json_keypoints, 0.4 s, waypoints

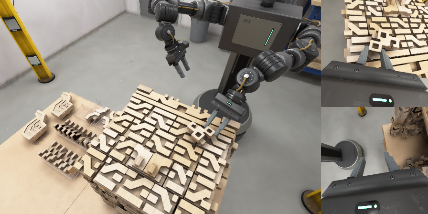R 557 -236 474, 0 57 -82, 100 0 1, 55. L 836 -10 496, 72 -23 -65, -31 -95 0, 33. Camera 1257 -6 1047, -58 -30 -76, -48 88 2
{"right": {"points": [556.6, -304.7, 572.6, 519.5, -236.1, 474.0, 594.6, -235.7, 474.6]}, "left": {"points": [749.5, 17.9, 574.3, 828.1, -35.3, 496.3, 844.4, 15.3, 496.2]}}

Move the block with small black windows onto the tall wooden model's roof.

{"right": {"points": [556.6, -304.6, 572.7, 519.4, -236.0, 474.1, 594.6, -235.6, 474.7]}, "left": {"points": [748.9, 18.0, 568.0, 832.6, -19.6, 490.0, 838.8, -0.5, 490.0]}}
